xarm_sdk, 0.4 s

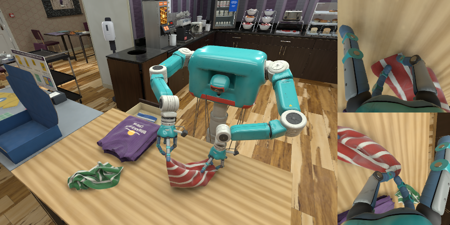R 654 -50 1023, 38 14 -91, 56 -82 11, 1, tips 0 -5 122, 96 0 108, 0 9 122, -96 0 109. L 445 118 824, 9 -5 -99, 40 92 -1, 19, tips 0 17 123, 93 0 111, 0 -16 123, -96 0 109. Base. Camera 1112 249 1590, -71 -44 -55, -51 86 -2
right.set_servo_cartesian([653.8, -49.6, 1022.6, 173.4, -23.2, 36.8])
right.set_gripper_position(4)
right.move_thumb(0.0, -5.0, 121.8)
right.move_index(96.1, 0.0, 108.3)
right.move_middle(0.0, 9.0, 122.2)
right.move_ring(-96.2, 0.0, 108.6)
left.set_servo_cartesian([444.8, 117.8, 824.4, -179.4, 5.7, 156.5])
left.set_gripper_position(130)
left.move_thumb(0.0, 16.7, 123.1)
left.move_index(93.1, 0.0, 111.3)
left.move_middle(0.0, -16.1, 122.8)
left.move_ring(-96.1, 0.0, 108.6)
base.move(0.0, 0.0, 0.0)

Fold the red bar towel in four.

right.set_servo_cartesian([653.9, -49.6, 1022.8, 173.4, -23.2, 36.8])
right.set_gripper_position(0)
right.move_thumb(0.0, 0.3, 118.8)
right.move_index(95.9, 0.0, 108.6)
right.move_middle(0.0, 0.1, 117.7)
right.move_ring(-96.3, 0.0, 108.9)
left.set_servo_cartesian([447.8, 115.2, 817.7, -179.5, 6.0, 150.6])
left.move_thumb(0.0, 16.3, 123.4)
left.move_index(96.8, 0.0, 107.6)
left.move_middle(0.0, -16.4, 122.9)
left.move_ring(-95.9, 0.0, 108.3)
